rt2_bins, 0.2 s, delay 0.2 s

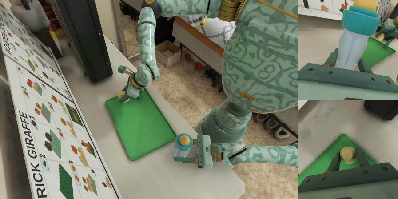R 486 -429 59, 34 -47 -81, -80 -60 1, 45. L 518 -83 50, 58 -79 -20, -81 -59 0, 55. Base. Camera 750 -9 692, -42 -40 -81, -68 73 -1

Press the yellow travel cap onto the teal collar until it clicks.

0 125 159 146 128 128 166 173 128 128 128 128 128 128 150 128 128 128
